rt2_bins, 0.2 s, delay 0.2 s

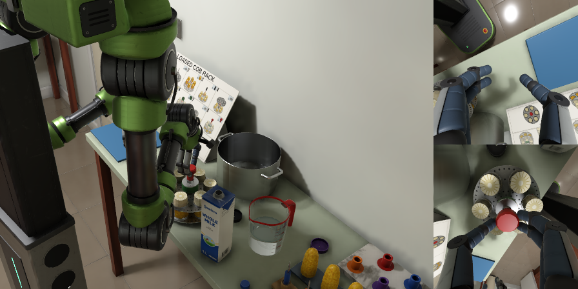R 385 -37 1024, 0 0 -100, -94 -35 0, 34, tips 0 -24 145, 12 27 147, -12 26 147. L 363 241 1004, 0 0 -100, 64 77 0, 48, tips 0 33 145, 12 -32 146, -12 -32 147. Base. Camera -398 -859 1902, 61 55 -57, 69 -72 3

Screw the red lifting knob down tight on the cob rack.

0 129 127 127 128 128 71 222 128 126 129 128 129 129 128 130 129 128 128 128 128 128 128 158 128 128 128 128 128 128 128 128 128 128 128 128
